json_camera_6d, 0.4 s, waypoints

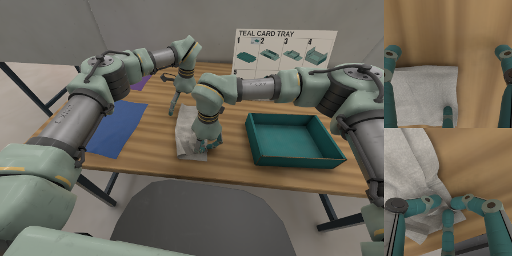R 47 68 555, 0 66 75, 42 68 -60, 16, tips 0 -20 142, 12 7 140, -12 7 140. L -41 -110 698, -12 64 76, -37 -74 56, 142, tips 0 82 146, 71 -41 147, -71 -41 147. Base. Head 9 49. Camera 1278, 0 -66 -75
{"right": {"position": [0.047, 0.068, 0.555], "rotation": [0.906, -0.321, 0.276, 0.423, 0.680, -0.599], "gripper": 0.016, "thumb": [0.000, -0.020, 0.142], "index": [0.012, 0.007, 0.140], "middle": [-0.012, 0.007, 0.140]}, "left": {"position": [-0.041, -0.110, 0.698], "rotation": [-0.921, 0.216, -0.325, -0.371, -0.740, 0.561], "gripper": 0.142, "thumb": [0.000, 0.082, 0.146], "index": [0.071, -0.041, 0.147], "middle": [-0.071, -0.041, 0.147]}, "base": [0.000, 0.000, 0.000], "head": [0.149, 0.849]}

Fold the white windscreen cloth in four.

{"right": {"position": [0.051, 0.072, 0.551], "rotation": [0.902, -0.327, 0.281, 0.431, 0.677, -0.596], "gripper": 0.047, "thumb": [0.000, -0.032, 0.146], "index": [0.027, 0.016, 0.146], "middle": [-0.027, 0.016, 0.146]}, "left": {"position": [-0.042, -0.109, 0.700], "rotation": [-0.916, 0.212, -0.341, -0.378, -0.743, 0.553], "gripper": 0.142, "thumb": [0.000, 0.082, 0.146], "index": [0.071, -0.041, 0.147], "middle": [-0.067, -0.038, 0.149]}, "base": [0.000, 0.000, 0.000], "head": [0.152, 0.850]}
